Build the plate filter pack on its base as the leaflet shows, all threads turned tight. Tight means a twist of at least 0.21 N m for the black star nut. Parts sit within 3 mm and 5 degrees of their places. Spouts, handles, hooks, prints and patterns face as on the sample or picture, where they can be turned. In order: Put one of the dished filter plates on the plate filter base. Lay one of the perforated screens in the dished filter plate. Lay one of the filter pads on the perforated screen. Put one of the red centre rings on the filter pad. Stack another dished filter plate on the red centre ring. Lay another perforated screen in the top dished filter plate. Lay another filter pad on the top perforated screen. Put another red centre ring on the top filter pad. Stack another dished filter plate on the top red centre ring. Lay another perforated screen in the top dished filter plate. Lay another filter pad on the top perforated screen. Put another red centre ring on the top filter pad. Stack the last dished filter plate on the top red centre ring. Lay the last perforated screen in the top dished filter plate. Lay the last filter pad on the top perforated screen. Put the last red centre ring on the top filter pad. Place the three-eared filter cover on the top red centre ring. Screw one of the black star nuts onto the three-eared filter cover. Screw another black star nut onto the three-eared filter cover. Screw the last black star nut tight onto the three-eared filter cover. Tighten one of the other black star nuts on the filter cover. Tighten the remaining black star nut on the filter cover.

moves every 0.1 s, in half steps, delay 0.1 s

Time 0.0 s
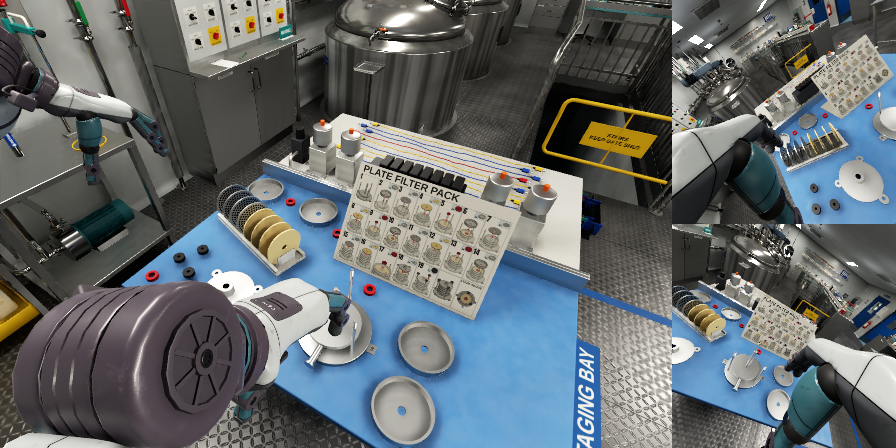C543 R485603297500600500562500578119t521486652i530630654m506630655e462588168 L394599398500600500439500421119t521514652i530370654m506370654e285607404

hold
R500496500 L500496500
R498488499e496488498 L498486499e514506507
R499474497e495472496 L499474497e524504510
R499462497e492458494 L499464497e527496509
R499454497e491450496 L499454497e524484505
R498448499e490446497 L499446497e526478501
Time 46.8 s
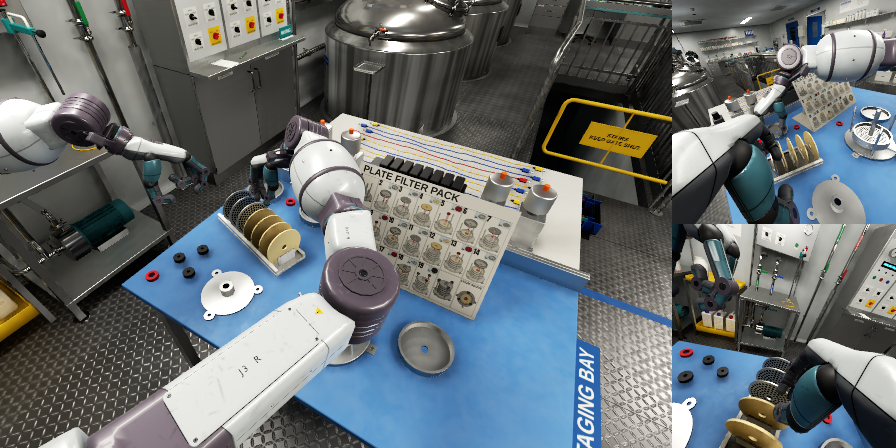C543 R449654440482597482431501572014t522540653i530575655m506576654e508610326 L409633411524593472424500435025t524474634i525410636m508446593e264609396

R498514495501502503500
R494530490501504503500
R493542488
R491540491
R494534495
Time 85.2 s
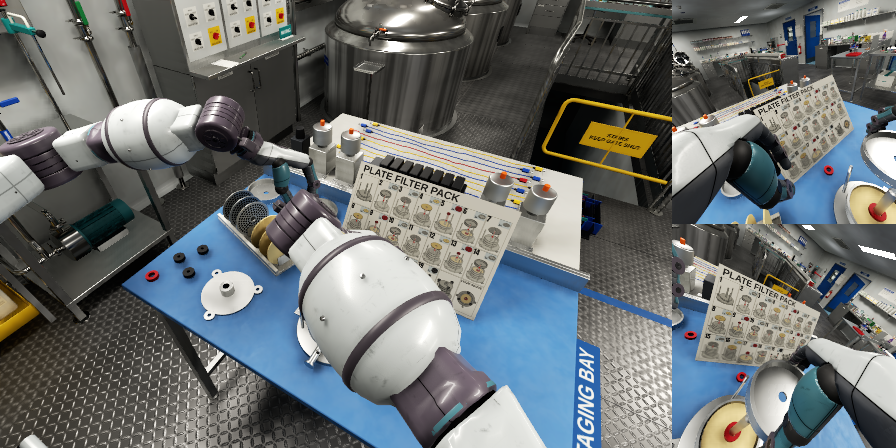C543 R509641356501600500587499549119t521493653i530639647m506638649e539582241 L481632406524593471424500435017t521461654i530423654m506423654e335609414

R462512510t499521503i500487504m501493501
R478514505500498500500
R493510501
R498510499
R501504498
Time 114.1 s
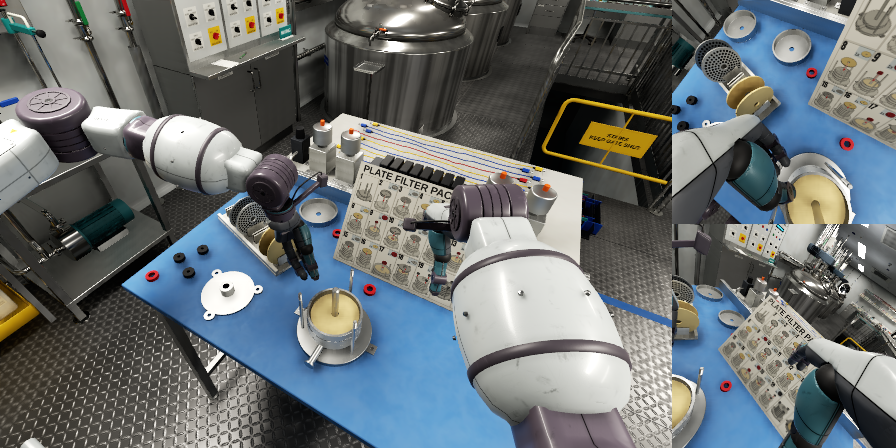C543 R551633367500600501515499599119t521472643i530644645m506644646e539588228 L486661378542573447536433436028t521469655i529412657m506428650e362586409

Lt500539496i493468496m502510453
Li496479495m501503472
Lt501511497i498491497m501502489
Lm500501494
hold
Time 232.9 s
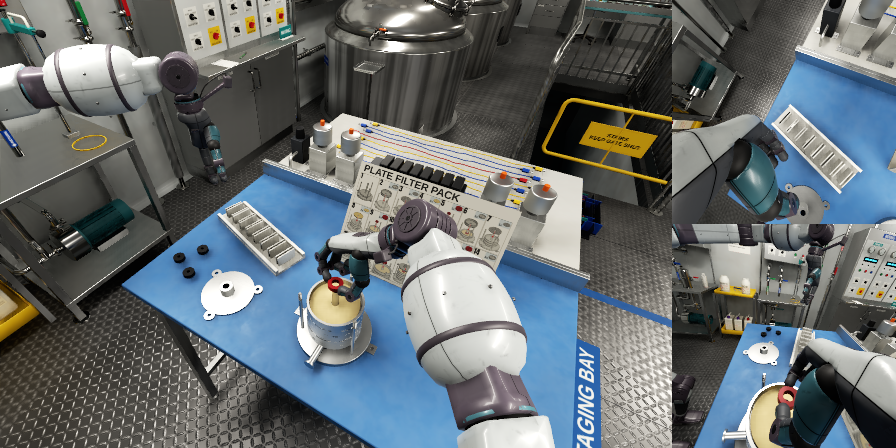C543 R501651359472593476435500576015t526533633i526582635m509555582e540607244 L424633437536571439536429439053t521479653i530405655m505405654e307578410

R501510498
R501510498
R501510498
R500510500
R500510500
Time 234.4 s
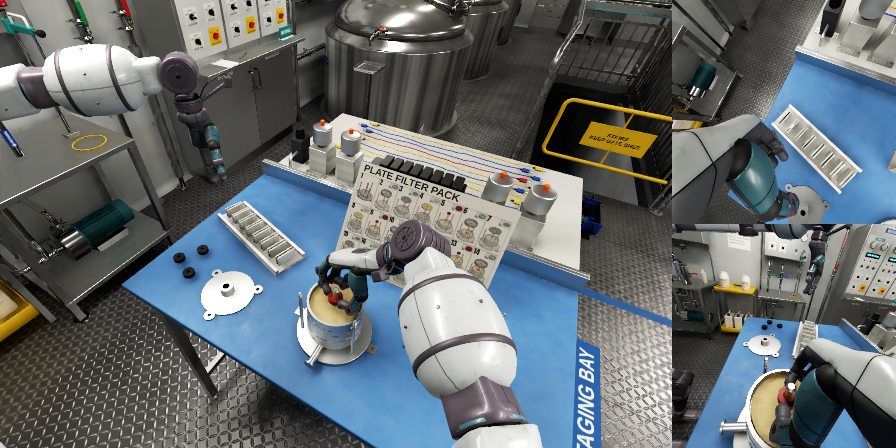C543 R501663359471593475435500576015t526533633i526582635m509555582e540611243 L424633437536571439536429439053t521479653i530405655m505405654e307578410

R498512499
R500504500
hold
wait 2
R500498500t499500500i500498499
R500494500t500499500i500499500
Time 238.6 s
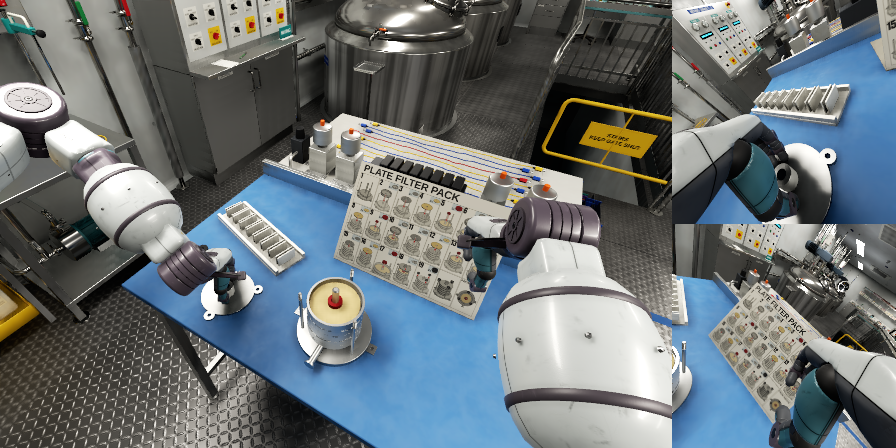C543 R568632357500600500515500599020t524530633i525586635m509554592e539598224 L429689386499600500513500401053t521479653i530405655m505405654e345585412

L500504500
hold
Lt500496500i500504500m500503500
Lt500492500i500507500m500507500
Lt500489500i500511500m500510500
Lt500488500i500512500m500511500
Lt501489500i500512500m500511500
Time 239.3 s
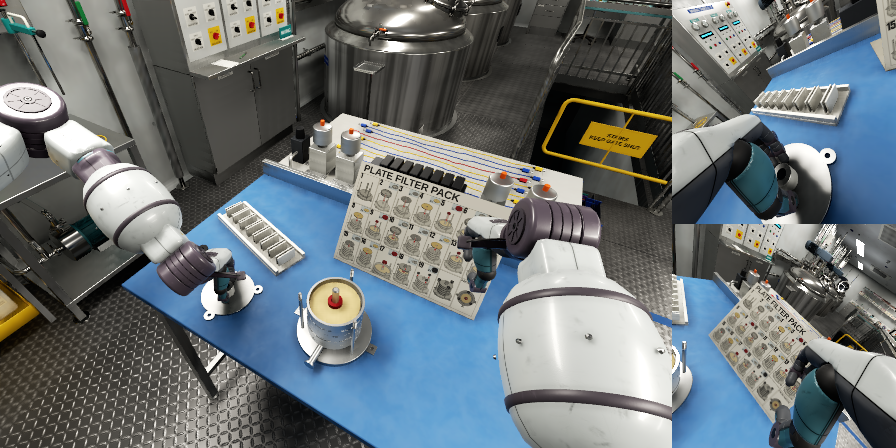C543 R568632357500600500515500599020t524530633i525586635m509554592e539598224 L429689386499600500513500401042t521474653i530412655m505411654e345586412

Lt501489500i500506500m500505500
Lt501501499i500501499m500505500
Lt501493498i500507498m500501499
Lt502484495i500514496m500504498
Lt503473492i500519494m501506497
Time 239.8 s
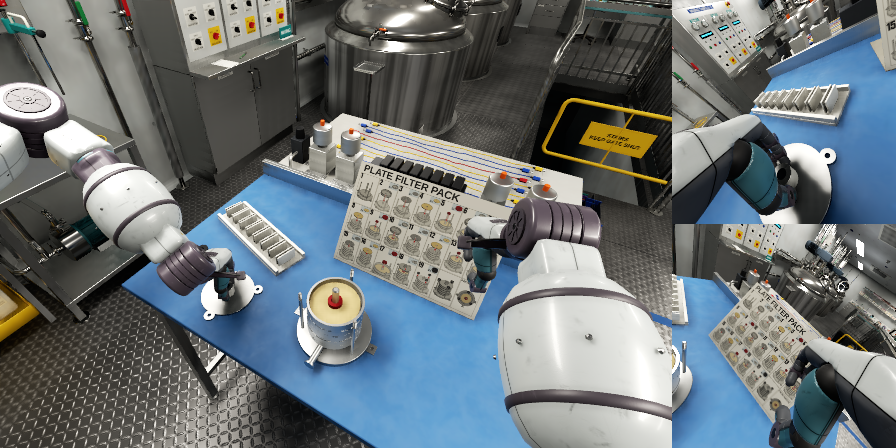C543 R568632357500600500515500599020t524530633i525586635m509554592e539598224 L429689386500600500513500401029t521469653i530418655m505422654e345586412

L500498500t503471492i499519494
L499488502500502500500i499519494
L502470501500506500500
L507446499500512500500m500506498e487460496
L517422493501520498500e486440493
Re501504498 L528398487501528498500e483432489
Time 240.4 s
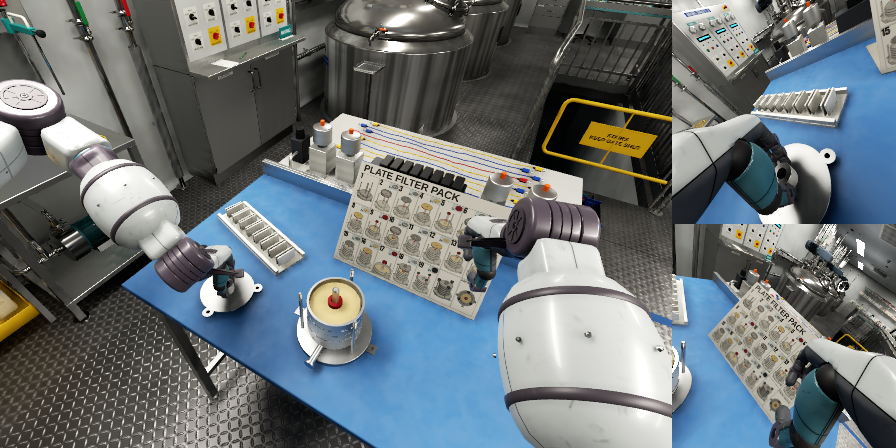C543 R569632358500600500515500599020t524530633i525586635m509554592e539598224 L429686386499600500509500400026t521467653i530419655m506422654e343583412

L540392482500532500500e487428485
L552394481500534500500e494432484
L561404476500536500500e503440484
L568408475500536500500e512452484
L574414471500536500500e519456483
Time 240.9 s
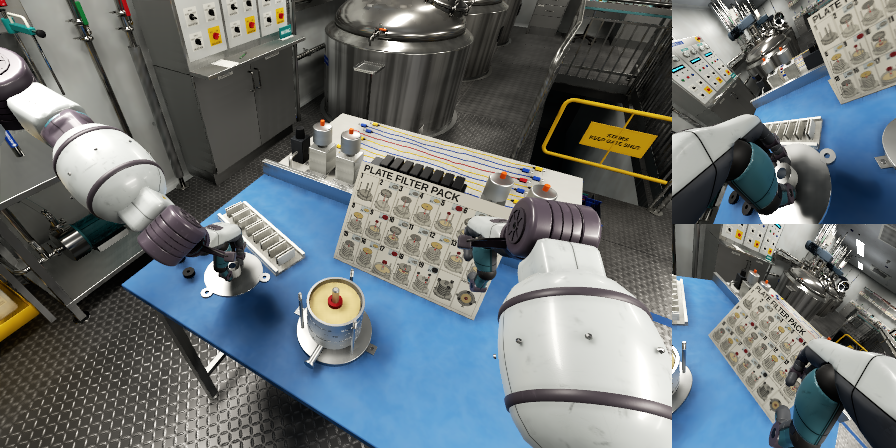C543 R569632357500600500515500599020t524530633i525586635m509554592e539598224 L440662382500600501482501402025t521466653i530419655m506422654e342567409

L579420469498536499500e527462482
L585424468498536499500e534466481
L587432467498536499500e537472483
L590440466501536498500e541480484
L594446466501536498500e549482481
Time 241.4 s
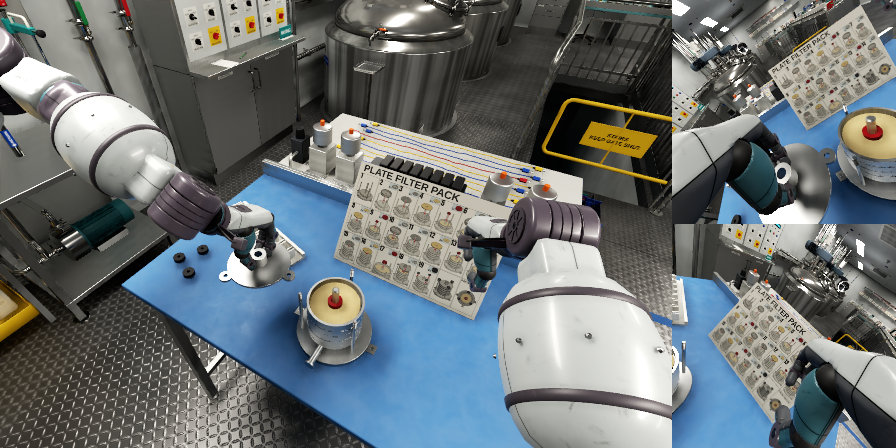C543 R568632357500600500515500599020t524530633i525586635m509554592e539598224 L460644375499600500452499412025t521467653i530419655m506422654e350558404

L598456463499536497500e555494482
L603466461499536497500e559502484
L603482461499536497500e566512483
L601498462498534499500e570524485
L589514468498532499500e561532489
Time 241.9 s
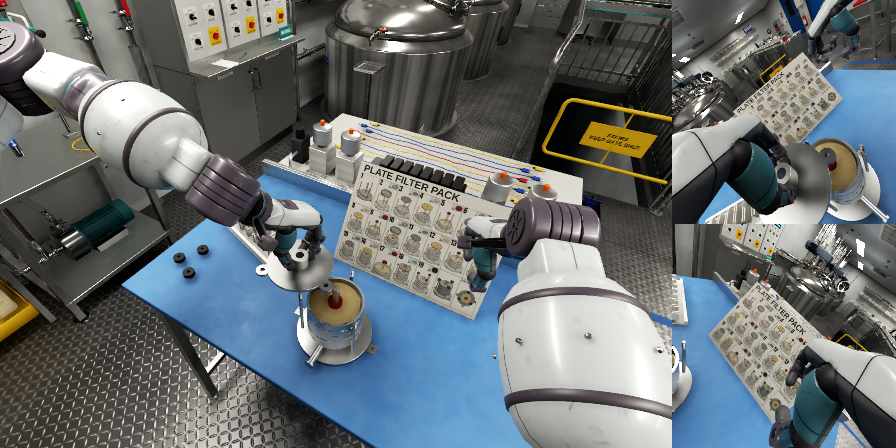C543 R569632357500600500515500599020t524530633i525586635m509554592e539598224 L485635366499600501427500431025t521466653i530419655m506422654e365556400

L570528474499528497500e551534491
L545532484499520497500e533530496
L525528490499512497500e518522500
L511518496e511516501
L503514499e504510502
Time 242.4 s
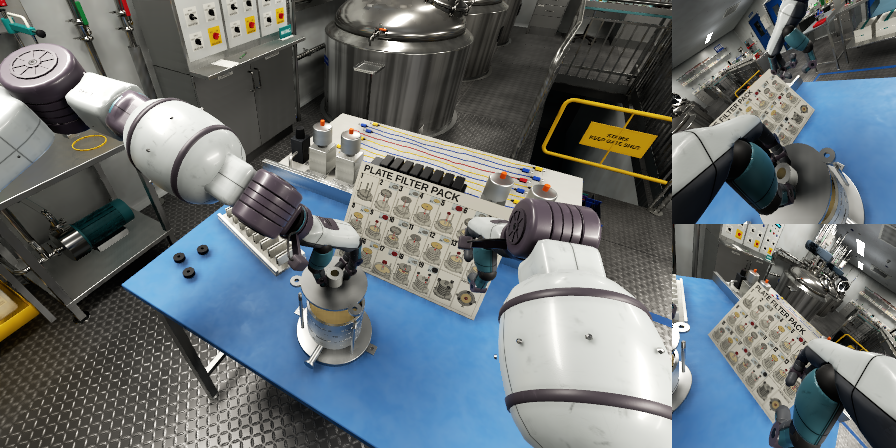C543 R569632357500600500515500599020t524530633i525586635m509554592e539598224 L501642360499600500414499448025t521466653i530419655m506422654e377564398

L498508499e498508504
L498504499e499504502
Le497498501
hold
hold
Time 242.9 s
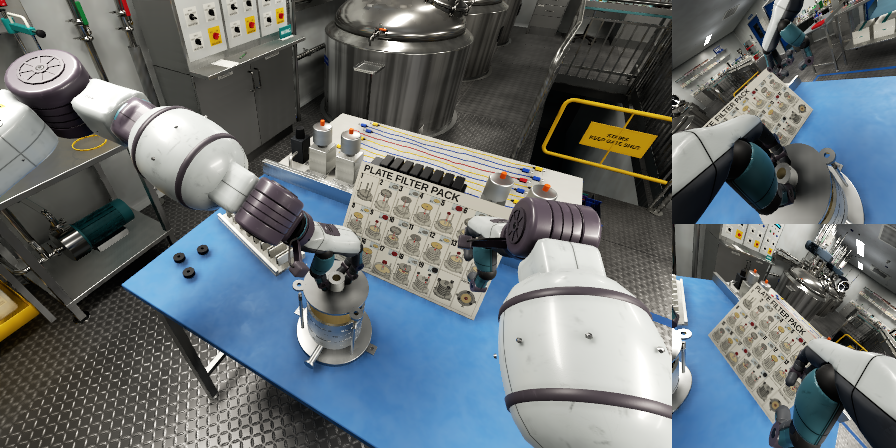C543 R569632358500600500515500599020t524530633i525586635m509554592e539598224 L502645360500600500414500449025t521466653i530419655m506422654e377565398

hold
L498492499
L498490499
hold
L498492499
hold
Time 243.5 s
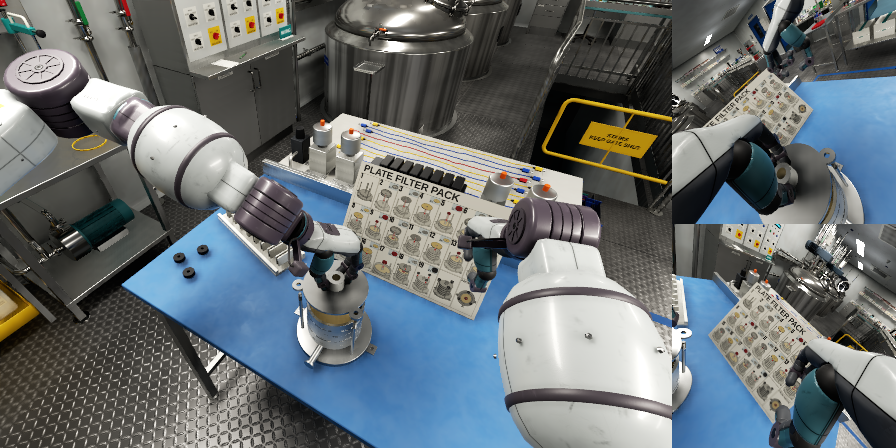C543 R569632357500600500515500599020t524530633i525586635m509554592e539598224 L502644360500600500414500449025t521466653i530419655m506422654e377565398

hold
L498496499501502498500
L499498497500504496500
L498502499501504494500
L498504499
L498506499
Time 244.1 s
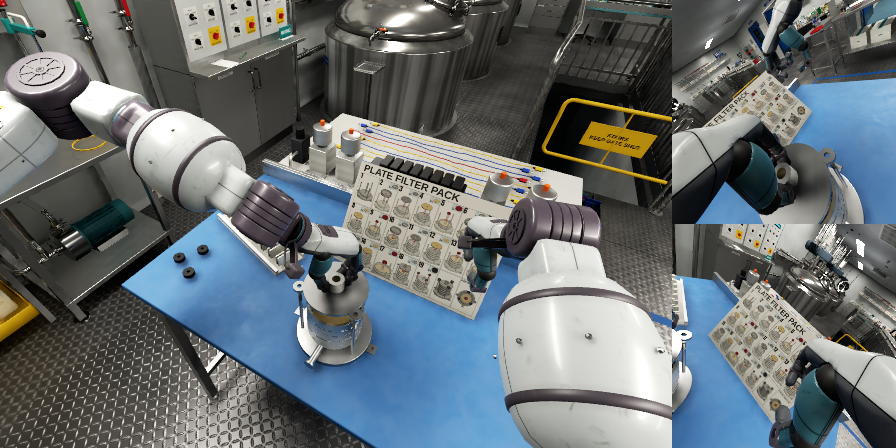C543 R569632357500600500515500599020t524530633i525586635m509554592e539598224 L502646360503600501413503450025t521466653i530419655m506422654e376567399

L498506499
L498506499
L498506499
L498504499e503502499
L498504499e503502499
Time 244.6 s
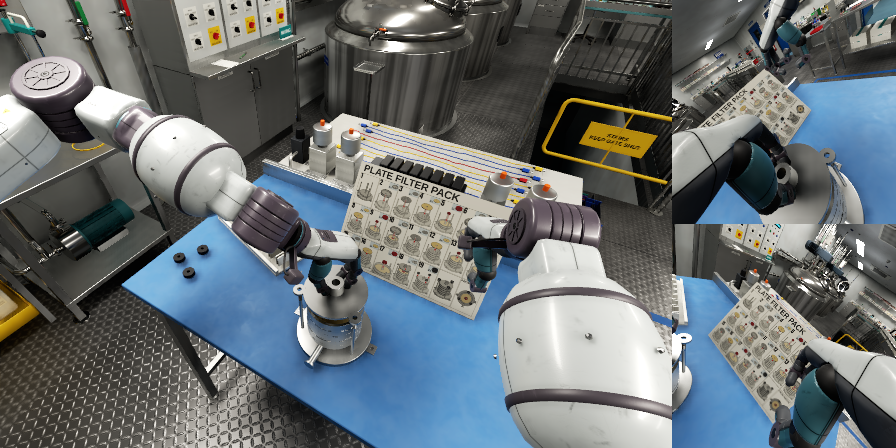C543 R569632357500600500515500599020t524530633i525586635m509554592e539598224 L502649360503600501413503450025t521466653i530419655m506422654e376569399

L498504499e503502499
L500506500t503475492i499521493e503502499
L500506500e503502499
L498506499e499504502
L498504499e499504502
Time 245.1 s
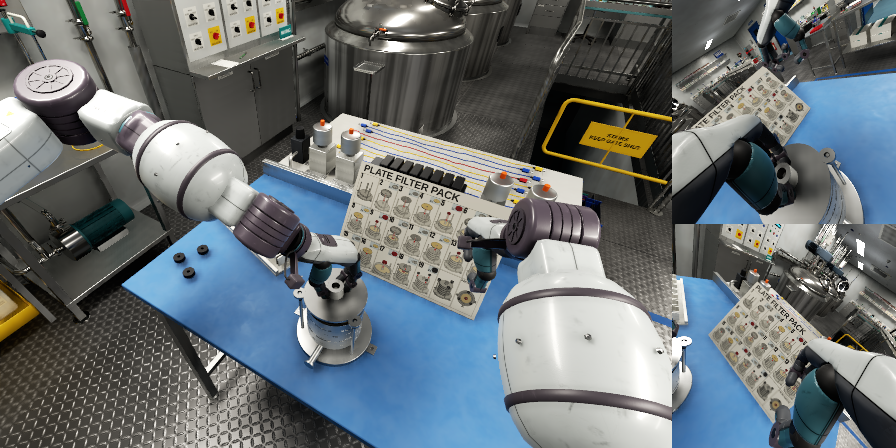C543 R569632357500600500515500599020t524530633i525586635m509554592e539599224 L502652360503600501413503450025t521467653i530419655m506422654e377570399

L498504499e505504498
L498506499e503502499
L498506499e503502499
L498506499e503502499
L498504499
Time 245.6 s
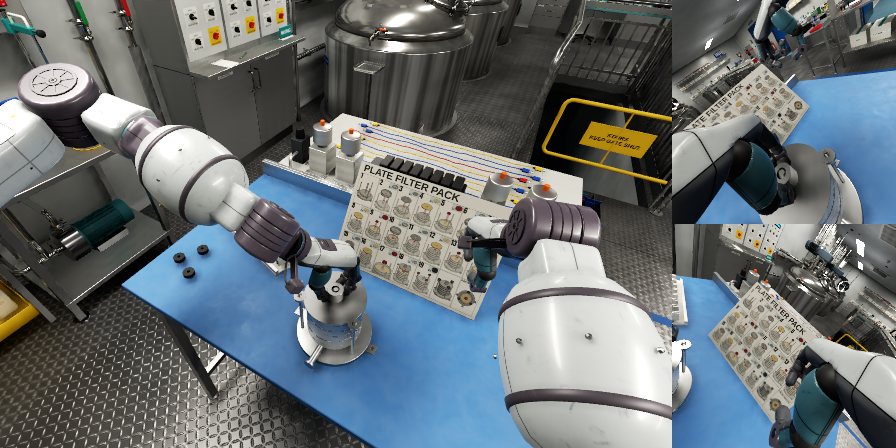C543 R569632357500600500515500599020t524530633i525586635m509554592e539598224 L501655360503600501413503450025t521467653i530419655m506422654e377571400

L498504499
L500504500
L500502500
L498494499
hold
hold
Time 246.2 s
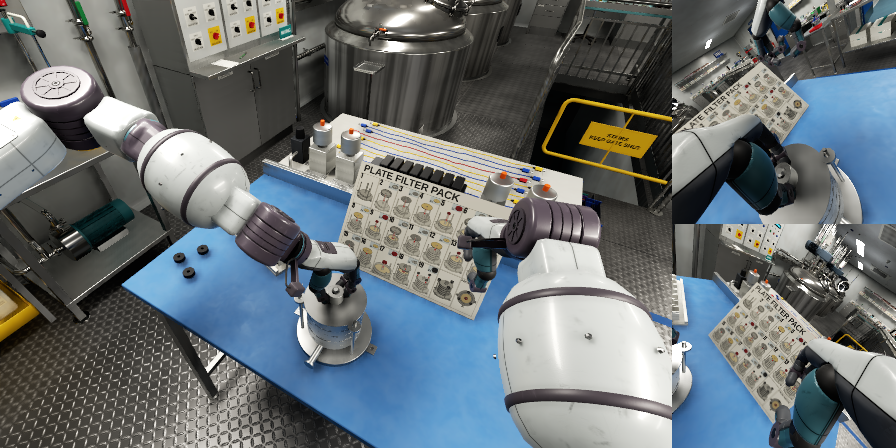C543 R569632357500600500515500599020t524530633i525586635m509554592e539598224 L501656360503600501413503450025t521466653i530419655m506422654e378573400

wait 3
Lt502476493
L500496500t501488497i499510497m500503498
L500494500t500501500i500499500m500499500
L498488499
L498478499i500499500m500499500
L496464500t500500499m500499500
L489450504t500501500i500499500m500499500
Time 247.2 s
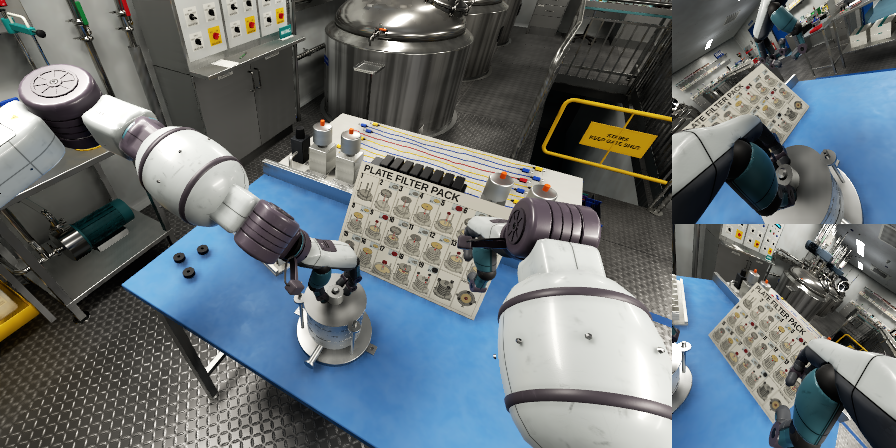C543 R568632357500600500515500599020t524530633i525586635m509554592e539598224 L501654360503600501413503450029t521469653i530416655m506421654e377572400

L456446517500506500500t500505500i500495499m500494500e447466512
L420454532500512500500t500507500i500492499m500490500e404470529
L391476543499516502500t500505500i500494499e377484538
L382496547499516502500t500502500e368500538
L382512547499516502500e366508533
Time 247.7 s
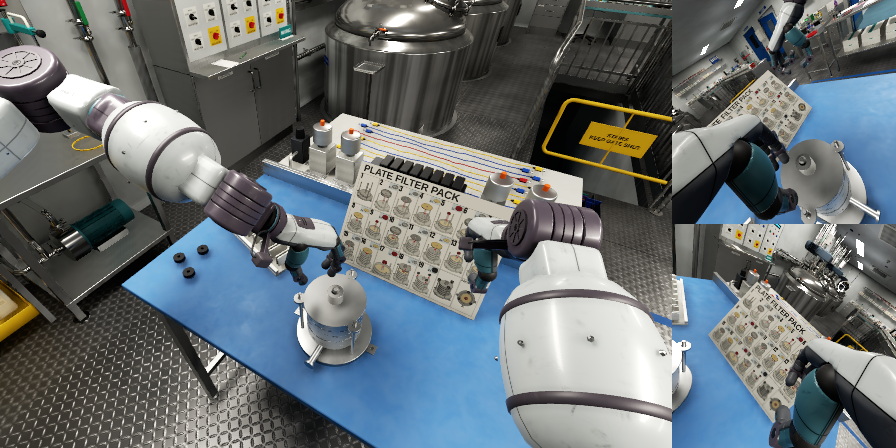C543 R569632357500600500515500599020t524530633i525586635m509554592e539598224 L488644365503600501410503456043t521474653i530410654m505412654e361566404

L382520547499516502500i499501500e365516526
L385522544498516504500e366520520
L384526546498516504500e365524512
L385530544499516502500e367526504
L384532546499516502500e364524496
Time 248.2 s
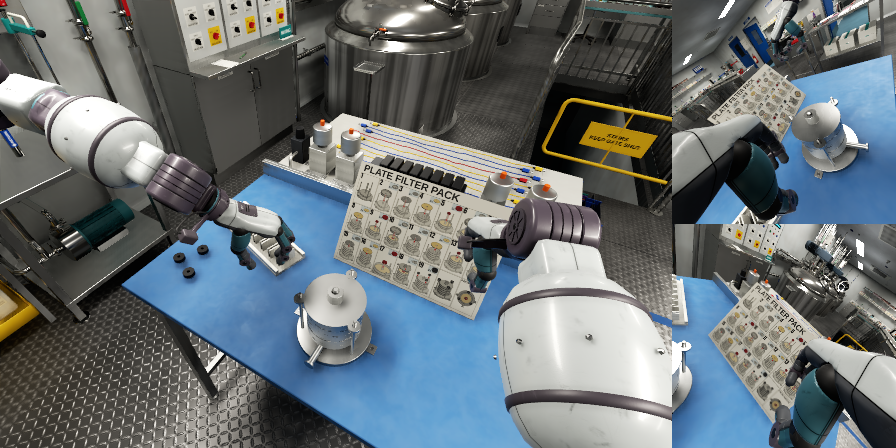C543 R569632357500600500515500599020t524530633i525586635m509554592e539598224 L459648376502600501405502469044t521475653i529410654m505410654e327570410

L385538544498516504500e372528489
L388540543498514504500e373530483
L389544542499514502500e376534476
L391546543499516502500e379538470
L392548543499516502500e386538465
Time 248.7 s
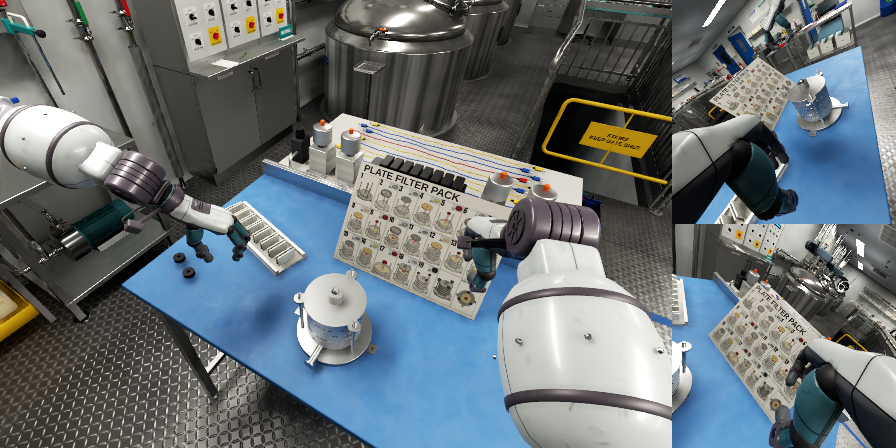C543 R568632357500600500515500599020t524530633i525586635m509554592e539598224 L430657387502600500402502482044t521475653i529410654m505410654e294577407

L395556542499516502500e397538461
L401560539499514502500e407540462
L412560535499514502500e422536464
L434550526499512502500
L458534518501508503500
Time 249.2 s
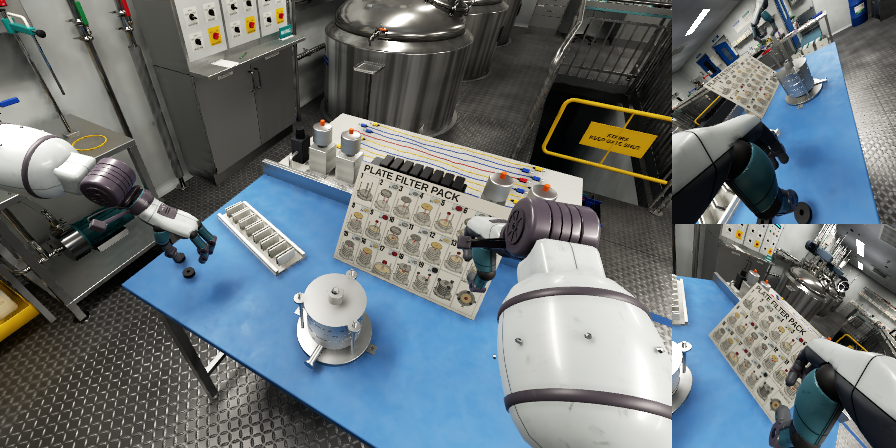C543 R568632357500600500515500599020t524530633i525586635m509554592e539598224 L405671396501600500400501495044t521475653i529410654m505410654e268587398

L482516509
L494508504
hold
hold
hold
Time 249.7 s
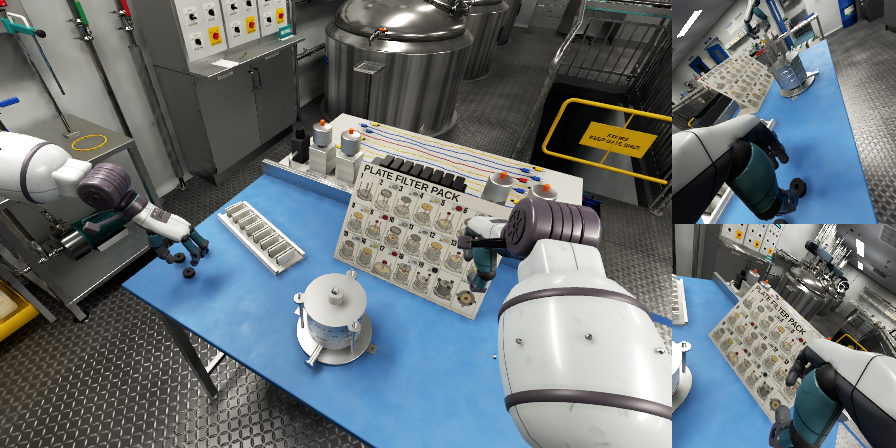C543 R569632357500600500515500599020t524530633i525586635m509554592e539598224 L399676399500600500400500499044t521475653i529410654m505410654e264590395

L500518500
L500540500
L500558500
L500560500500502500500e515518510
L500552500e514514509
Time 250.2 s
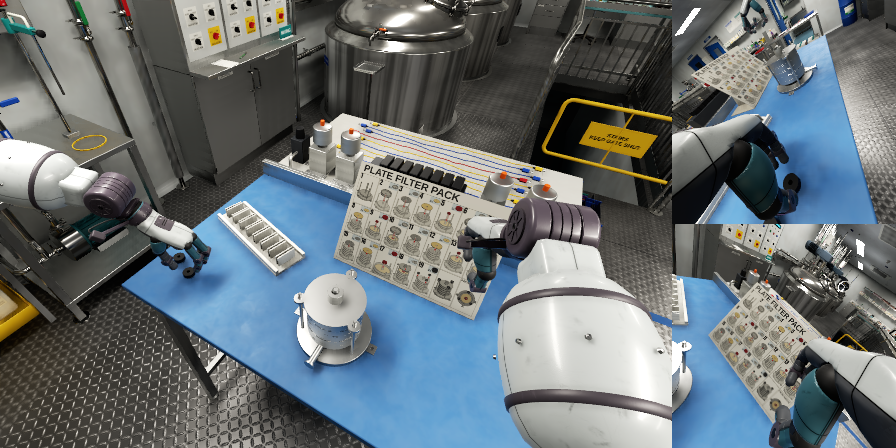C543 R568632357500600500515500599020t524530633i525586635m509554592e539598224 L399684399500600500400500499044t521475653i529410654m505410654e265592396

L500538500e508510506
L500520500
hold
hold
hold
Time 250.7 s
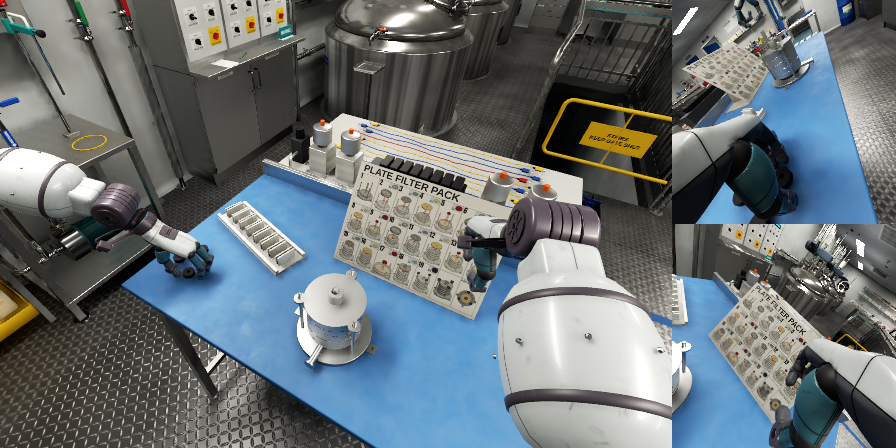C543 R568632357500600500515500599020t524530633i525586635m509554592e539598224 L399690399500600500400500499044t521475653i529410654m505410654e267594398

hold
hold
L500502500
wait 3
Lt500497500i500502500m500503500
Lt500495500i500504500m500504500
Lm500504500
Lt500496500i500504500m500504500
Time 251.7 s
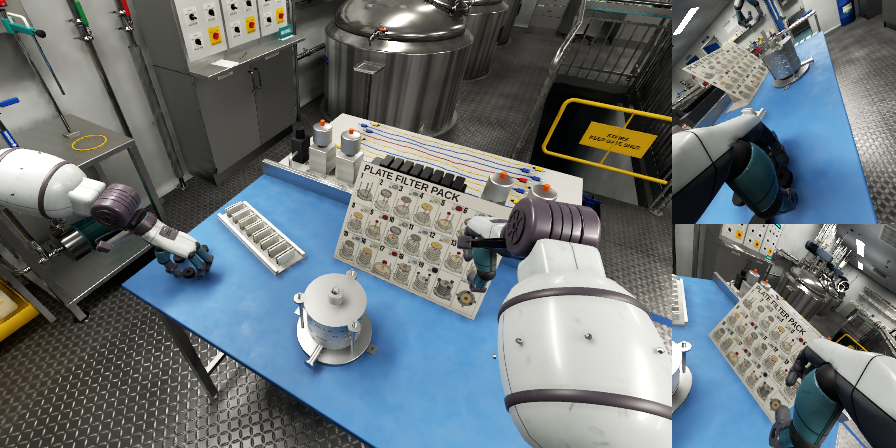C543 R568632357500600500515500599020t524530633i525586635m509554592e539598224 L399691399500600500400500499039t521472653i529412654m505413654e267595398

Lt500497500i500504500m500504500
Lt500497500m500504500
Lt500496500i500504500m500504500
Lt500496500i500504500m500504500
Lt500496500m500504500
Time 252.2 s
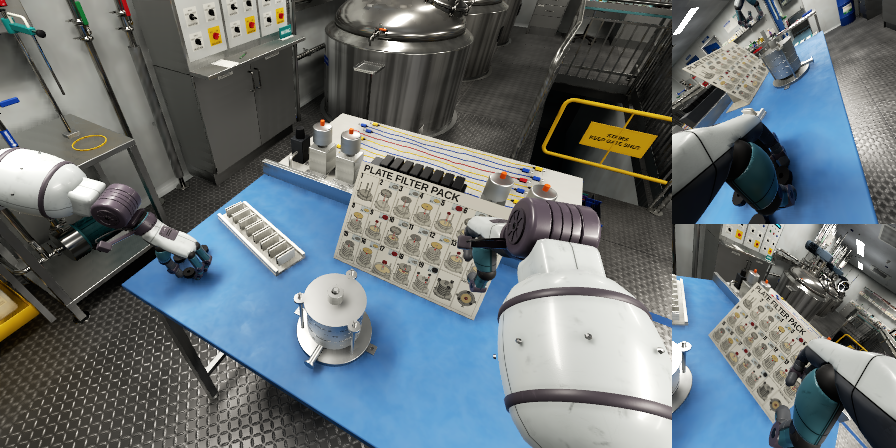C543 R568632357500600500515500599020t524530633i525586635m509554592e539598224 L399691399500600500400500499028t522467653i529418654m506419654e267595398

Lt500501500i500501500m500505500
Lt500496499i500502500m500501500
Lt501490498i500505499m500501499
hold
Lt500491498
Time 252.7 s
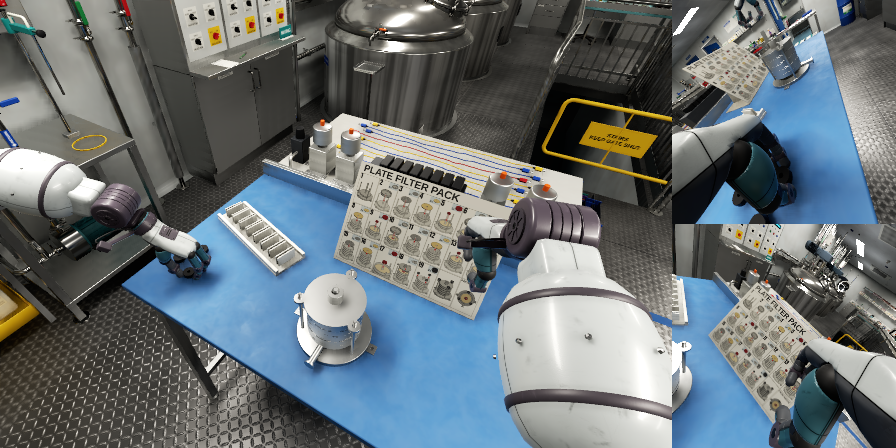C543 R568632357500600500515500599020t524530633i525586635m509554592e539598224 L399690399500600500400500499024t522465653i529420655m505421655e267595398

L503492499500498500500t500491498i500506498m501504499
L506474496500496500500
L523450489500486500500
L549430477500474500500
L573422464500464500500t500490498i500506499e558474528
